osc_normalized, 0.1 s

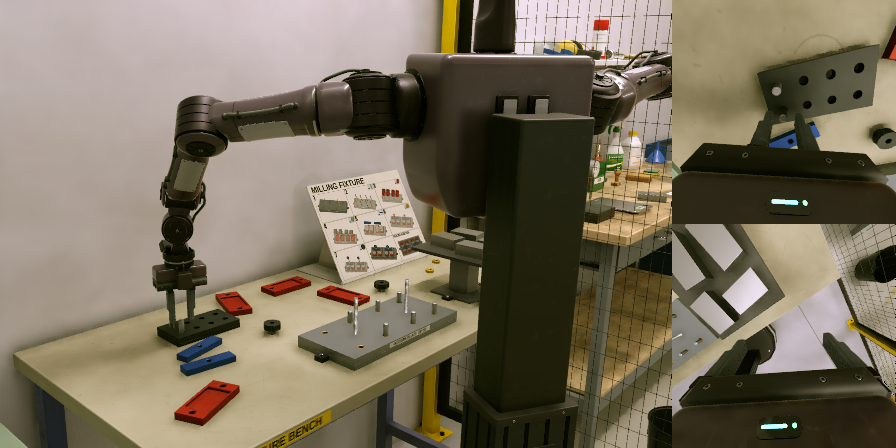R 457 -390 1112, 0 0 -100, 0 -100 0, 110. L 447 519 912, 0 0 -100, 16 -99 0, 30. Base. Camera -1029 650 1500, 92 -31 -25, -31 -95 1

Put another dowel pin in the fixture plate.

[0.000, 0.000, 0.000, 0.000, 0.000, 0.000, -1.00, 0.005, -0.003, -0.030, 0.000, 0.000, 0.000, 0.45, 0.000, 0.000, 0.000]
